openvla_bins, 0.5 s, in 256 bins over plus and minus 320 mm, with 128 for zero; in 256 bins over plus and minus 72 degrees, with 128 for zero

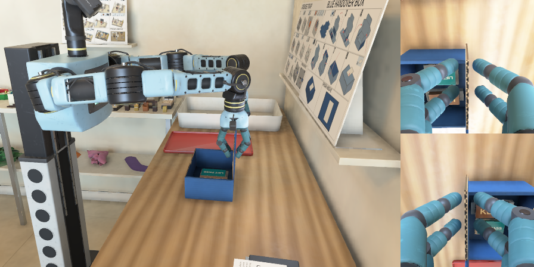R 102 53 998, 2 92 38, -99 -3 13, 13, tips 19 -14 131, 19 15 131, -19 16 131, -19 -15 131. L 142 -48 1272, 2 95 31, 99 3 -14, 15, tips 18 13 132, 19 -18 131, -19 -18 131, -19 17 131. Base. Camera 592, 1 -94 -35

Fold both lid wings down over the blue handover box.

128 128 128 128 128 128 0 128 131 128 128 125 128 128 125 128 128 131 128 128 127 128 128 128 128 0 128 125 128 128 131 128 128 131 128 128 125 128 128 128 128
